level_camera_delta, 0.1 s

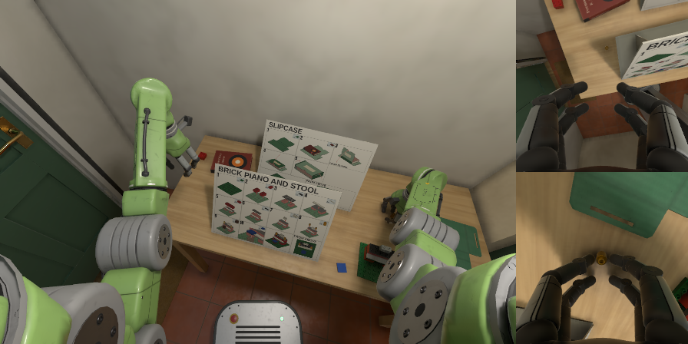R 538 846 379, 0 100 0, 3 0 -100, 19, tips 19 -17 147, 18 18 146, -18 18 146, -18 -18 147. L -237 562 417, 0 100 0, 87 0 -49, 41, tips 19 28 146, 18 -29 147, -18 -28 146, -18 28 146. Base. Head 0 55. Camera 868, 0 82 57, 100 0 0

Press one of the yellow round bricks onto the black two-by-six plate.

R500500501500500500491t500505500i500496500m500496500r500505500 L500500500500500500499t500499500i500500500m500500500r500500499 B500500500 E501500
